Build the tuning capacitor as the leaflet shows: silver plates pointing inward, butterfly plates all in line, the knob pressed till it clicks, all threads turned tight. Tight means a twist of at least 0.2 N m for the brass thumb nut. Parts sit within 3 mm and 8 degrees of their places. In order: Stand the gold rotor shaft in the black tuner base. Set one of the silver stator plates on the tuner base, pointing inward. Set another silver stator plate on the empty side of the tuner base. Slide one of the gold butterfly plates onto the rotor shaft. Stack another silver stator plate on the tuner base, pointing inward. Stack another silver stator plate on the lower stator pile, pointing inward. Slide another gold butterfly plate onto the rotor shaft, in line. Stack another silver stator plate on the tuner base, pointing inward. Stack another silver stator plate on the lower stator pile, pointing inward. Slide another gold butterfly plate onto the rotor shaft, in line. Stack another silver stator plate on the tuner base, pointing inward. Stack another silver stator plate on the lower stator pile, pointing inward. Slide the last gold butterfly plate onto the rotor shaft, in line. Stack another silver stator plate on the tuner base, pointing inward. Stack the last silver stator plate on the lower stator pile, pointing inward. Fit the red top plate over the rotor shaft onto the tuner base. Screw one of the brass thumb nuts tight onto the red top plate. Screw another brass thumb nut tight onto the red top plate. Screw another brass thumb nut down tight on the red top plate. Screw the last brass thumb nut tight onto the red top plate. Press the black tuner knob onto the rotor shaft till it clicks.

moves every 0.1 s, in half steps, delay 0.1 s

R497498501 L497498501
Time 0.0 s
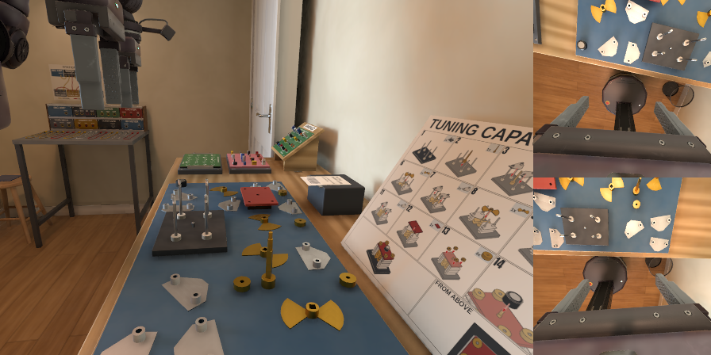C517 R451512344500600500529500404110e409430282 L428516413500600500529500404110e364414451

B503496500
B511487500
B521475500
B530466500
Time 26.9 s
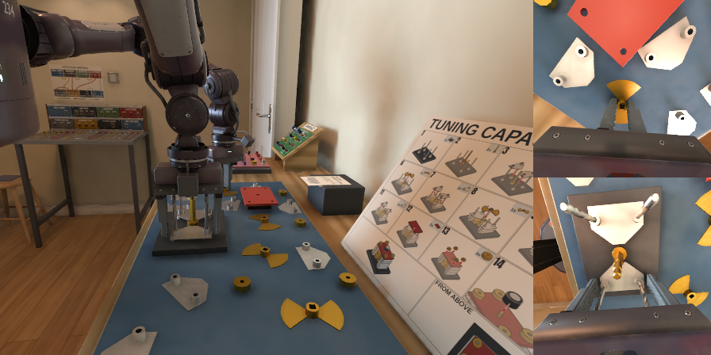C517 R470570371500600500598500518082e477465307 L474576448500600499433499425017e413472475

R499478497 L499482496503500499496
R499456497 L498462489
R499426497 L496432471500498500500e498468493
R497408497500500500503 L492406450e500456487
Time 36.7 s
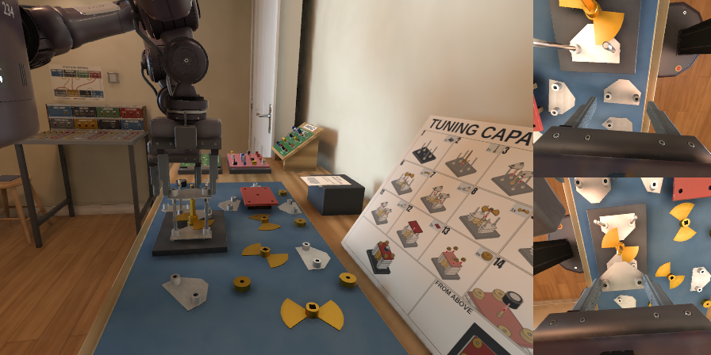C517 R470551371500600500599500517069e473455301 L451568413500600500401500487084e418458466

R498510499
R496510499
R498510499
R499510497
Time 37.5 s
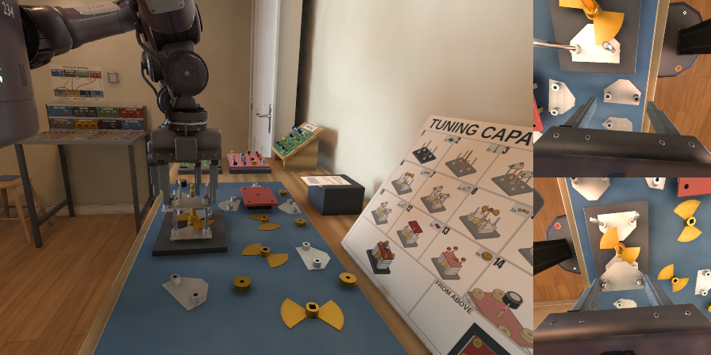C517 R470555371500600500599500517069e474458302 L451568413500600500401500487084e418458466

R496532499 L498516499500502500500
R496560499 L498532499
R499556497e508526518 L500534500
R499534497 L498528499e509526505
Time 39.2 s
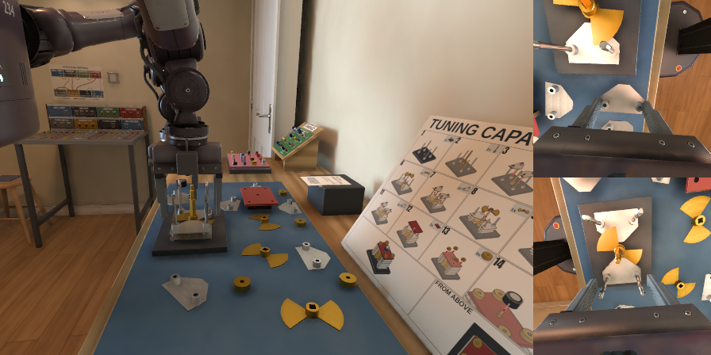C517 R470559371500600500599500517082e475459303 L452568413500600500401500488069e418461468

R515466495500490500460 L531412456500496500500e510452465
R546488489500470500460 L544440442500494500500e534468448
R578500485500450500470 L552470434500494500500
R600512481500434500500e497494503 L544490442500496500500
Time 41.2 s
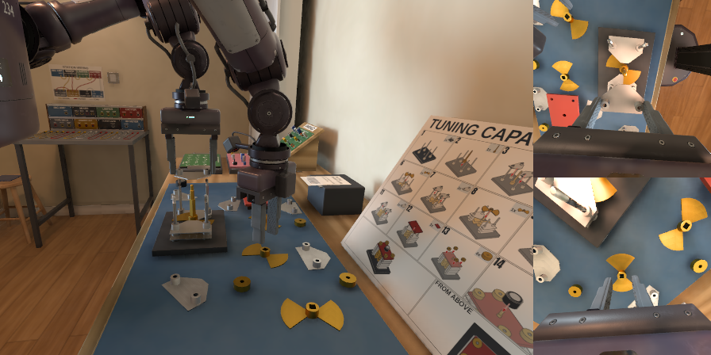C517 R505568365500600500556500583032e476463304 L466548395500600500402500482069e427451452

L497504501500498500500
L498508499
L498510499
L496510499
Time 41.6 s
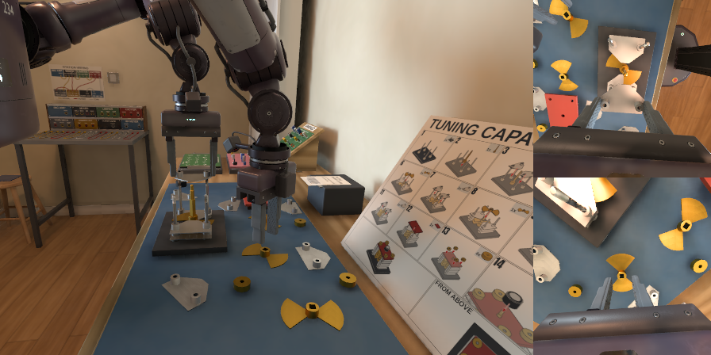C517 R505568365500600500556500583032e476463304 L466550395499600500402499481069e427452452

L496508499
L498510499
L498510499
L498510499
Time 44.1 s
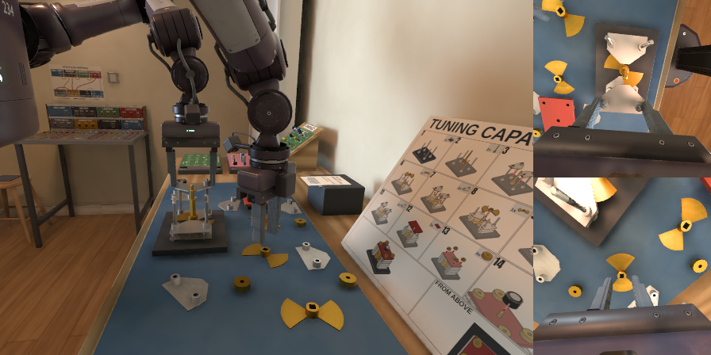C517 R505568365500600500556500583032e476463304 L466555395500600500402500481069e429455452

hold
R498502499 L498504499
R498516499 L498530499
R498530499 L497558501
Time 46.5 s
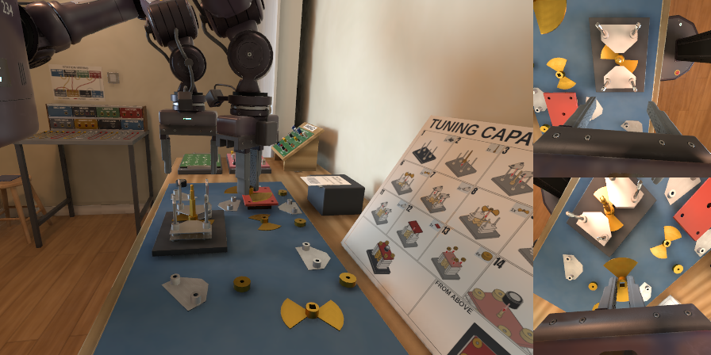C517 R494548370500600500556500583017e473454302 L463550402500600500400500495085e422451458

R397498550 L449514605500556500500e421504565
R413500541500502500500 L453530602500556500500e425518560
R442500526 L461556586500550500500e445550557
R466500513 L470576566502538501500e465572551
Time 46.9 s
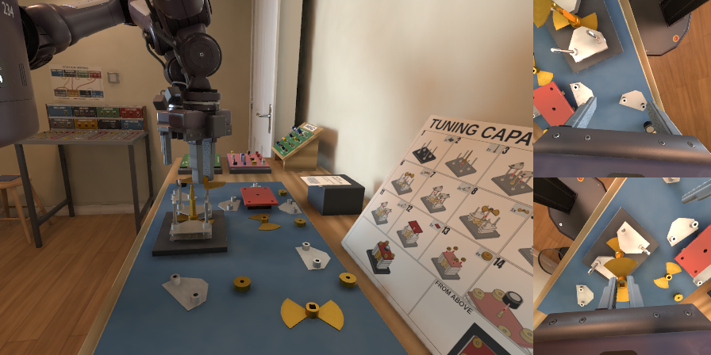C517 R472548381501600499557500582017e472453311 L452553425500600499406500535085e405453473

R485500505 L482566538502522501500e485558529
L493542514503510499500
L497518501503504499500
L499504497
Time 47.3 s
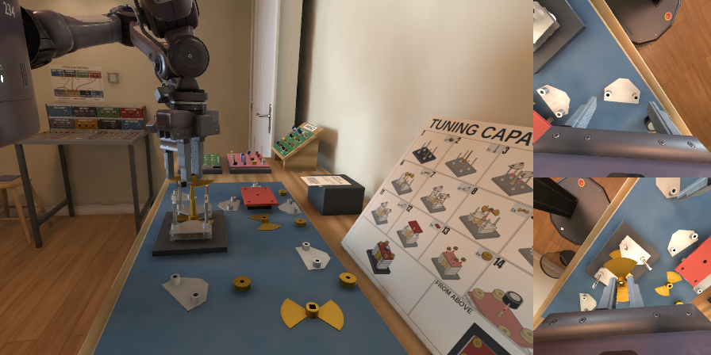C517 R468548383500600499557500582017e472453313 L448567435500600500415500553085e400464480

hold
L498498499
hold
R497502497
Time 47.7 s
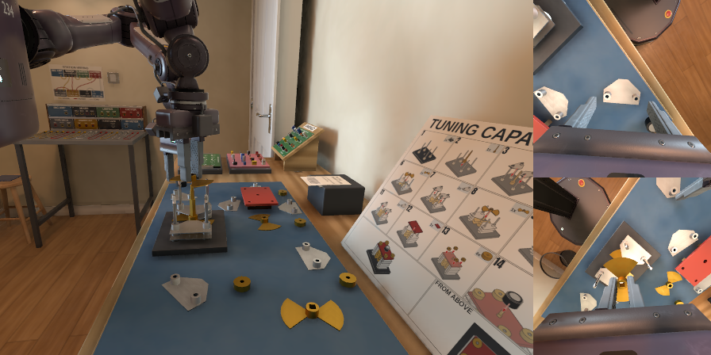C517 R468548383500600500557500582017e472453313 L448568435500600500415500553085e400465480

R497508497
R497514497
R499518497
R499520497
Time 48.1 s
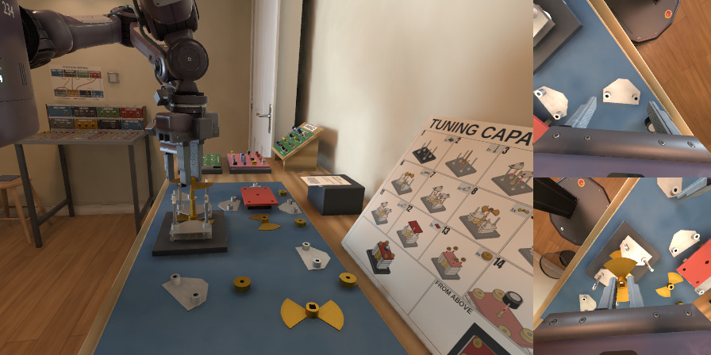C517 R468550383500600500557500582017e473454314 L448568435500600500415500553085e400465480

R499522497
R499522497
R499522497
R499522497
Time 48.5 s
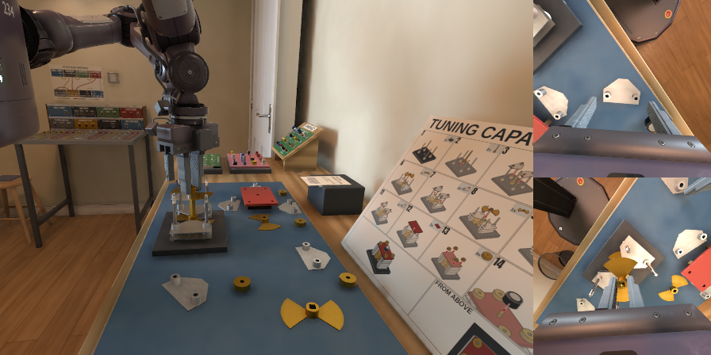C517 R468555383500600499557500582017e474457315 L448568435500600500415500553085e400465480

R497520497
R499512497
R499502497
hold
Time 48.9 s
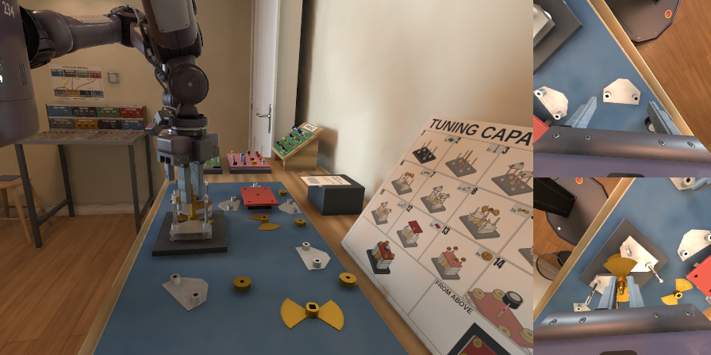C517 R468559383500600500557500582017e475460316 L448568435500600500415500553085e400465480

hold
hold
hold
hold
R499496496
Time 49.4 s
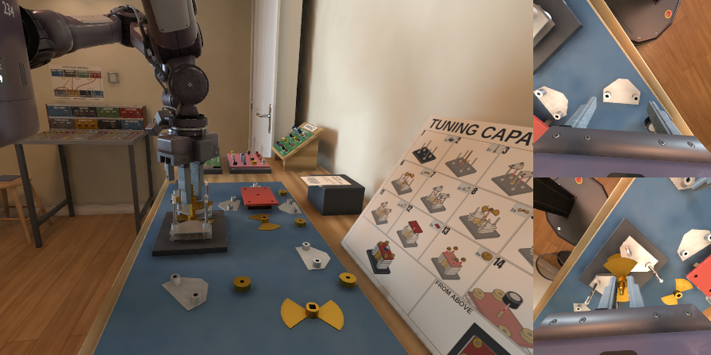C517 R468559383500600500557500582017e475459316 L448568435500600500415500553085e400465480

hold
hold
hold
R499512497 L499516497e508520503
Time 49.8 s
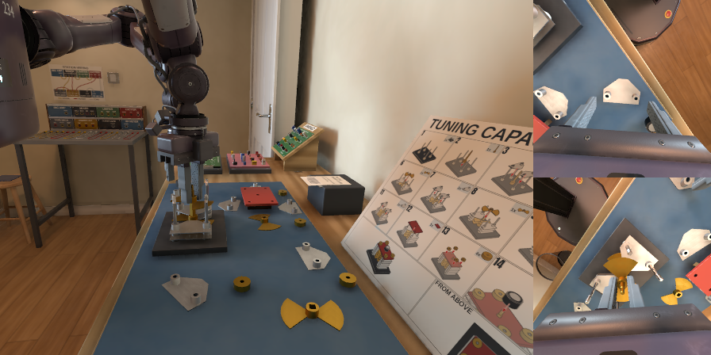C517 R468559383500600500557500582017e475459315 L448568435500600500415500553085e400465480

R499524497 L497532497e511536504
R498528499 L499534497e509532503
R499526497 L501526498e505526504
R498516495 L499516497e503522503
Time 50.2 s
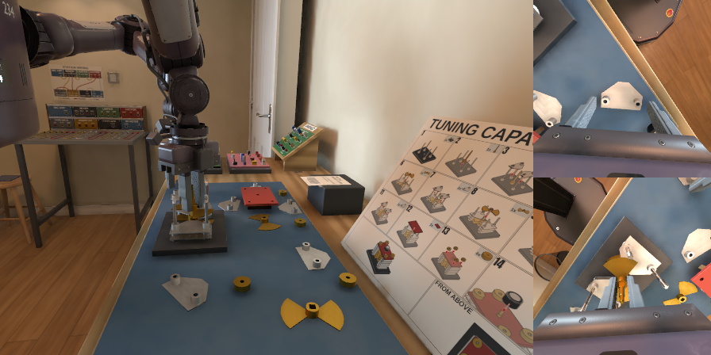C517 R468564383500600500557500582017e475462316 L448574435500600500415500553085e402470481

R497508497502498501513 L497508497500500500480e504516501
hold
R499500497500500500500
hold
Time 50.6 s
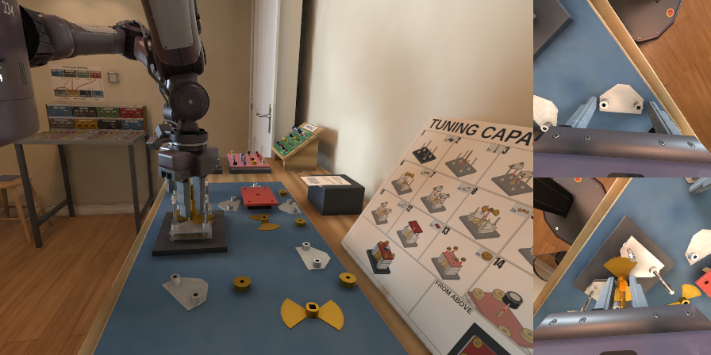C517 R468566383500600500556500583029e476463316 L448576435500600500415500553084e402474481

hold
hold
R499496497 L499496497
R499480497 L499480497
R499458497 L499458496
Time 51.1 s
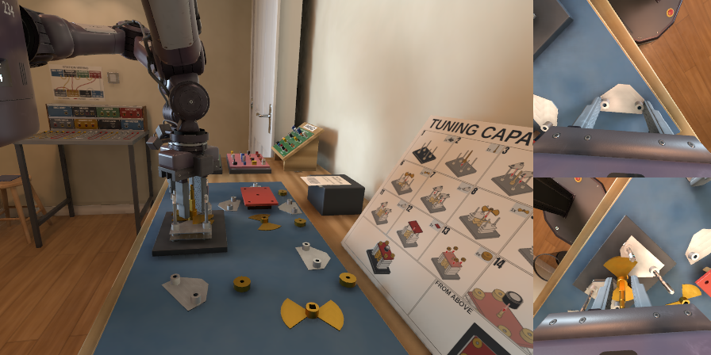C517 R468565383500600500557500582030e475462316 L448575435500600500415500553069e401473482

R499434497 L502426488500494500500
R497420497500500500540e486456486 L507402475500488500500e500456489
R499438491500496500540 L518400451500476500500e526434469
R500470481500486500540 L528414429502464501500e550420450
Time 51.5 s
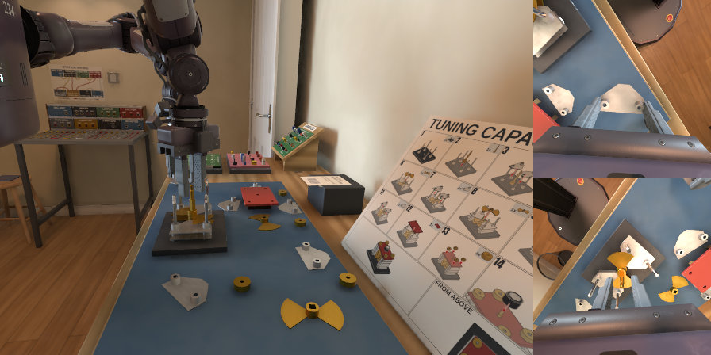C517 R468551383500600500556500583030e473454313 L450558431501600499412501547069e401463479

R509490452500460500540 L539444410501454503500e572440437
R515498423500434500540 L545476397499446502500e584474432
R517498404500416500536 L545494393500444500500e587496429
R517500393500406500500 L540496400499448497500e573494428
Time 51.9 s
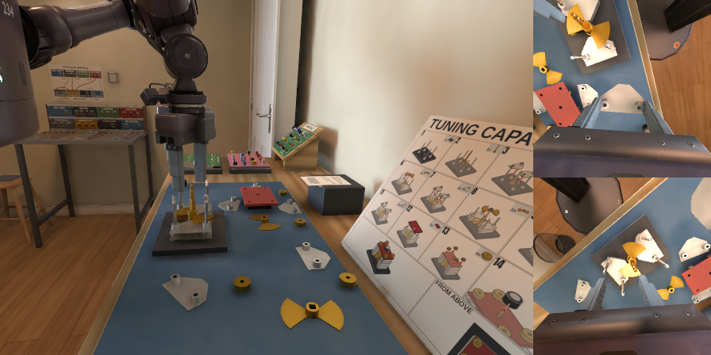C517 R470549370500600500522500598070e471450299 L459548411499600500401499512069e419455464

R517512389500402500500 L530498422499458497500e551486435
R516530391500402500500 L520498445498470499500e535490451
R515558405500412500500e493538425 L511500470498482499500
R513580424498428499500e507566439 L504502489500492500500
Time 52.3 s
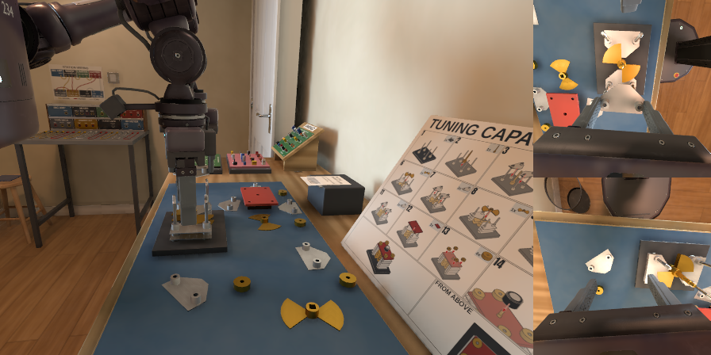C517 R474554346500600501451499587084e467453278 L465548395500600500401500484069e427452453

R506572453498454499500e511566464 L502502501
R503546480498480499500e509540486
R499520496498494499500
hold
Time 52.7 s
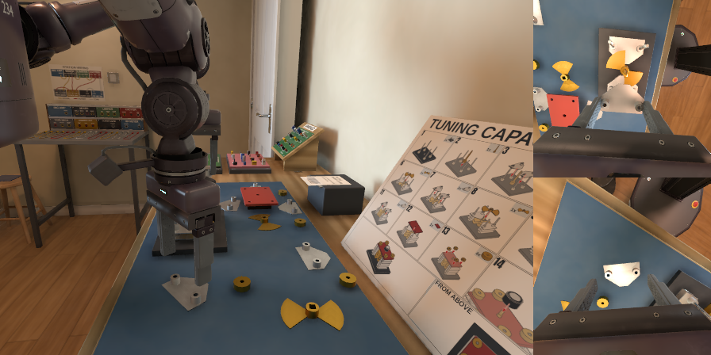C517 R476567337499600500428500570084e468463273 L466549394500600500402500482069e427453453

R496498501501500498500
hold
R498498499500500500500
hold
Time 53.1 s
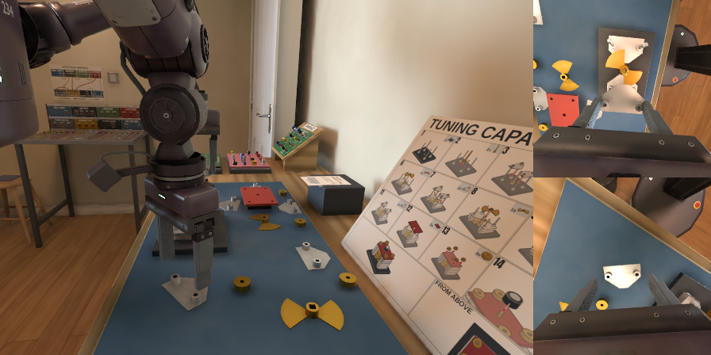C517 R476567337500600500428500570084e468463273 L466548395500600500402500482069e427453453

L497502501
L497506501
L497508501
L497510501
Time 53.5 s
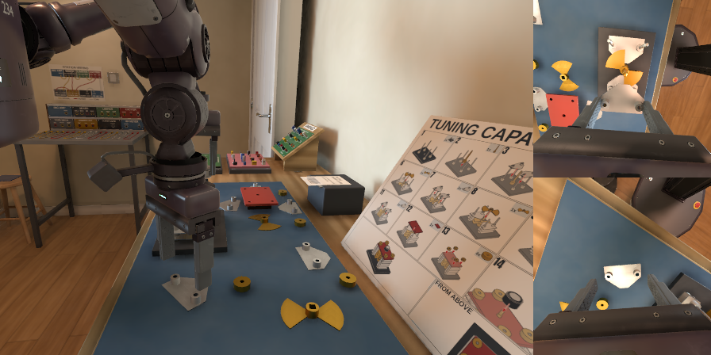C517 R476567337500600500428500570084e468463273 L466549395500600500402500482069e428453453

L497510501
L496510501
L496510499
L498510499
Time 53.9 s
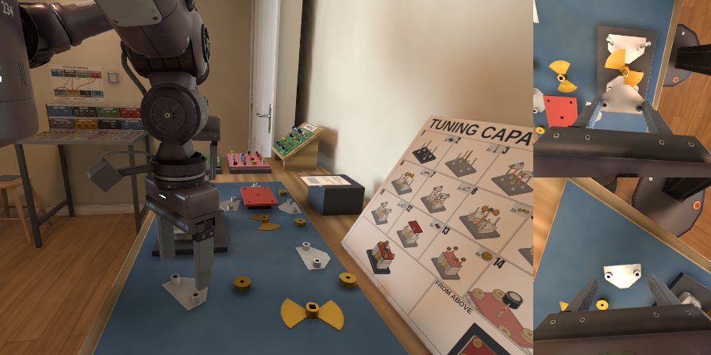C517 R476567337500600500428500570084e468463273 L466552395500600500402500482069e428454453

L497510501
L497510501
L497508501
L497508501
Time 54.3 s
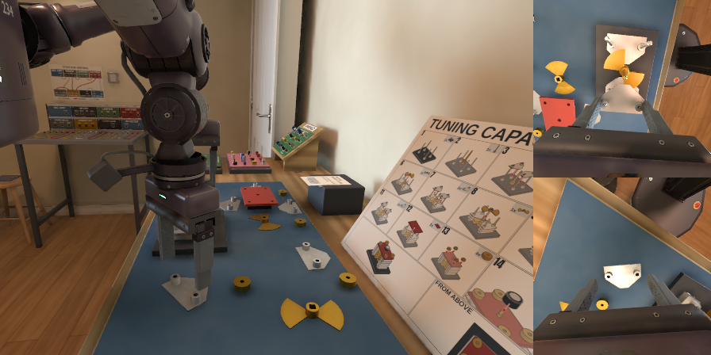C517 R476567337500600500428500569084e468463273 L466554395500600500402500482069e429456452

hold
hold
hold
R497516501e508520503 L497520501
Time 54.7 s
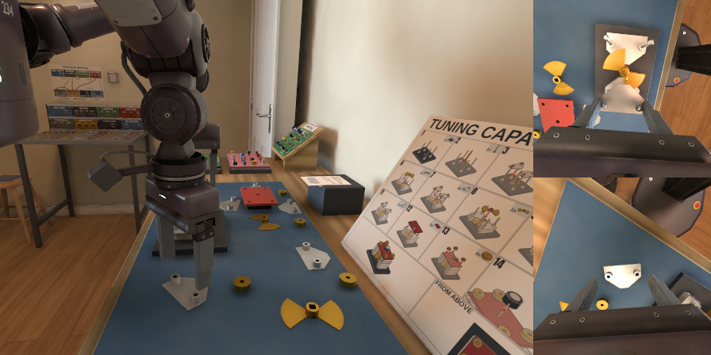C517 R476567337500600500428500570084e468463273 L466555395500600500402500482069e430457452

R497532501e512536502 L497540501
R498534499e511538500 L498540499
R498528499e508530501 L498528499
R497518501e506524502 L497516501
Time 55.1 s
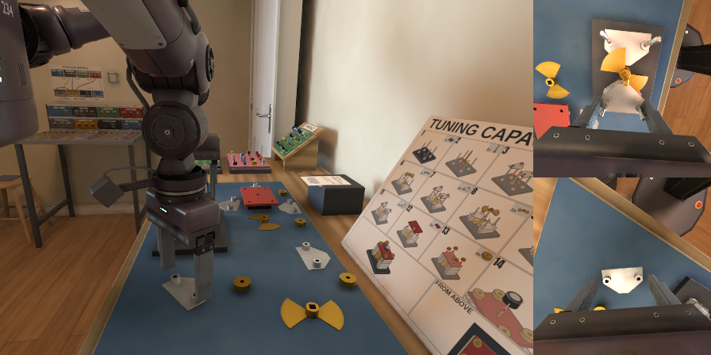C517 R476573337500600500428500569084e470468273 L466562395500600500402500482069e432460452

R497508501500500500481e503518499 L497508501498502499513
hold
L497500501500500500500
hold
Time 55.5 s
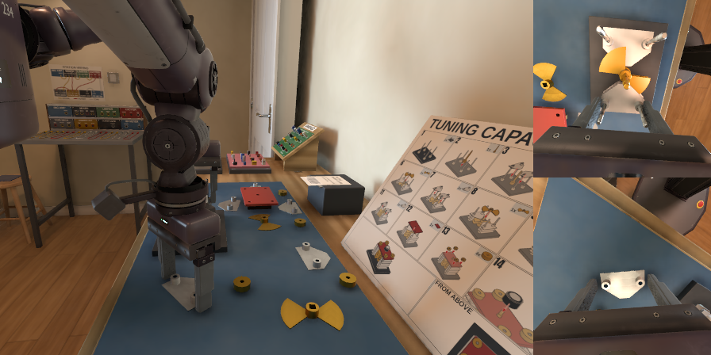C517 R476576337500600500428500570079e470472272 L466564395500600500401500483069e432462452

hold
R497498501
R497496501 L496496499
R497478501 L496482499
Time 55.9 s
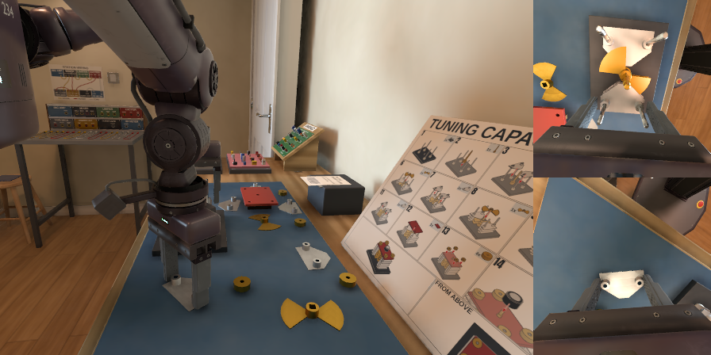C517 R476576337500600500428500570069e470472272 L466565395500600500402500483082e432462452

R497456501 L497464501
R496422501 L497442501
R496396501 L497430501500500500460e482462502
R496398501e477440492 L504446501500498500460
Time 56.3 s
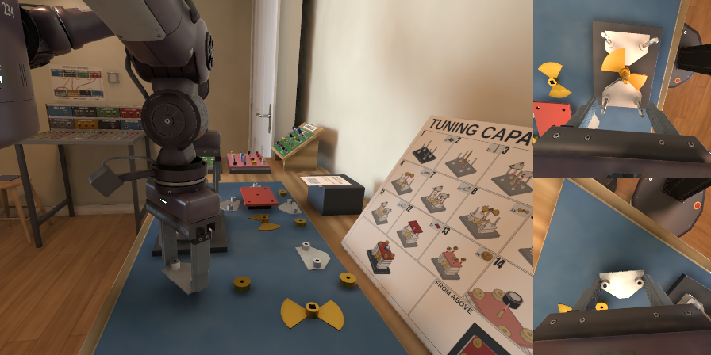C517 R476566337500600500428500569069e468468270 L466557395500600500402500483082e430458453

R497418501e479442494 L514472503500496500460
R499452502 L540492506500494500500
R499482504500498500500 L569498510500490500460
R497496514500490500500 L591500512500484500468
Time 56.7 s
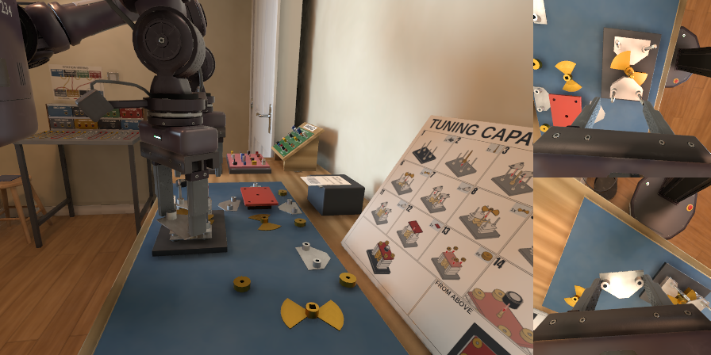C517 R475548337500600500428500570069e464458268 L470550395500600500402500480064e429454451

R494498530500476500500 L603502514500482500500
R488498557500454500500 L603514514501482498500e539522440
R483498583500434500500 L595532513501484498500e540534436
R479498601500420500500 L570558512501488498500e536548447
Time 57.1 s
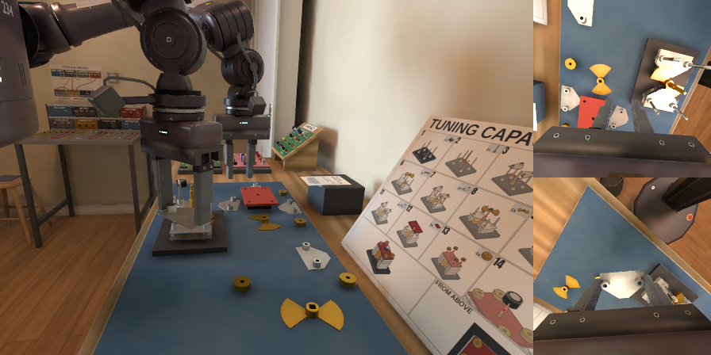C517 R475548344500600500416500554069e467456275 L493551397499600500405499467032e436458441

R478498607500414500500 L543576509501492498500
R480500591500428500500 L518564504
R483498566502448501500 L502542501
R490498535503470499500 L496518499
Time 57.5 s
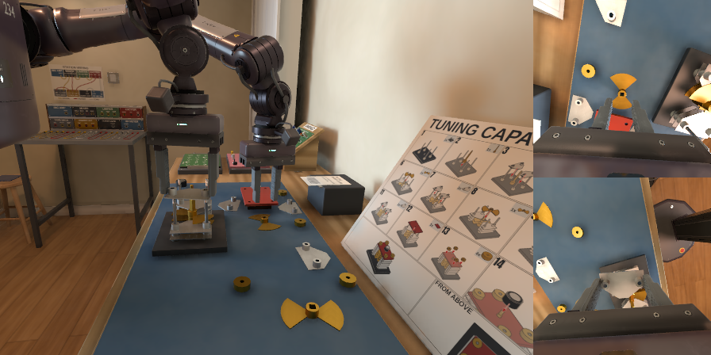C517 R471548367500600499400500492069e472451300 L504566399499600500408499461032e443469433

R495498513503486499500
hold
R498500499 L498500499
hold
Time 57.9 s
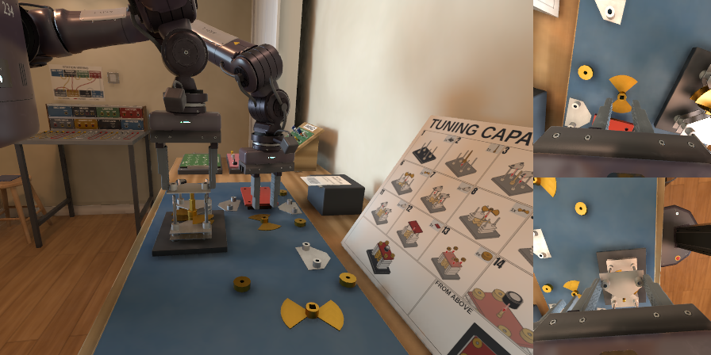C517 R470548371500600500402500482069e472451301 L504567399500600500408500462032e443469433

hold
hold
hold
R497498501
L496498501
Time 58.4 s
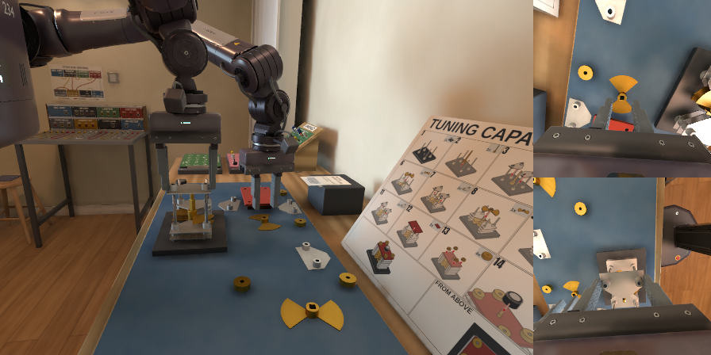C517 R470548371500600500402500482069e472451301 L504568399500600500408500461032e443469433

hold
hold
hold
R496500499
R496504499
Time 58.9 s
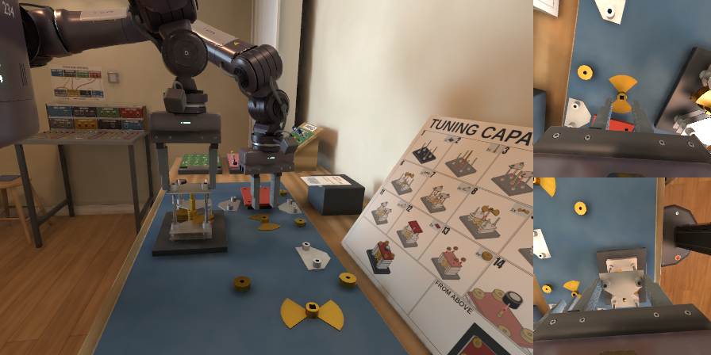C517 R470548371500600500402500482069e472451301 L504568399500600500408500461032e443469433

R498508499e500498506
R498508499e500498506
R498508499e502506505
R498510499
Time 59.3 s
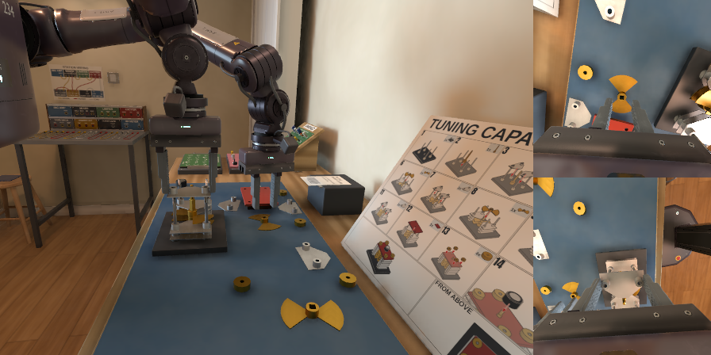C517 R470550370500600500402500482069e472451302 L504568399500600500408500461032e443469433

R498510499
R497510501
R497510501
R498510499
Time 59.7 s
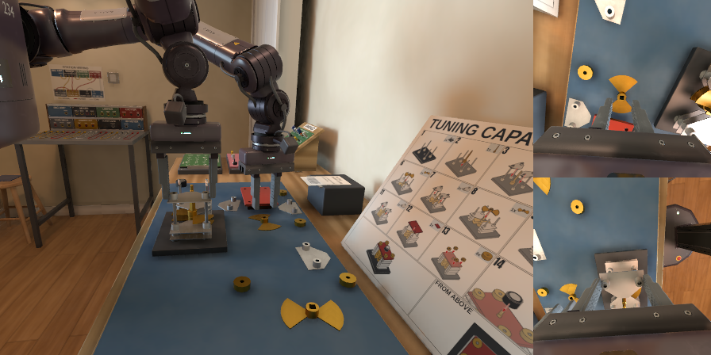C517 R470553371500600500402500482069e472453302 L504568399500600500408500462032e443469433

R496510499
R496508499
R498506499
hold
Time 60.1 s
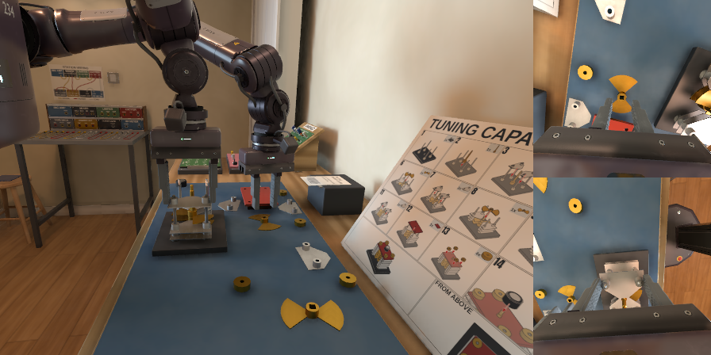C517 R470555370500600500402500482069e473454303 L504568399500600500408500462032e443469433

hold
hold
R496520501 L498516499
R496540499 L498532499
R498540499 L498536499
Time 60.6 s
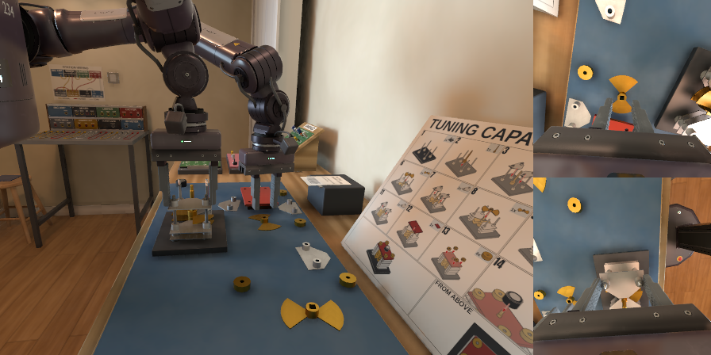C517 R470558371500600500402501482069e474456304 L504570399500600500408500461032e443471432

R498528499 L497526501
R496516501 L496516501
R496508501500500500513 L496508499498500499481
hold
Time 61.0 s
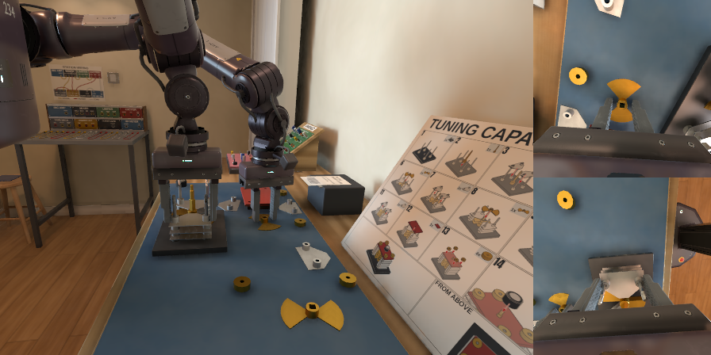C517 R470564371500600500402500482069e475459305 L504575399500600500408500461032e444474432

R498500499
hold
hold
hold
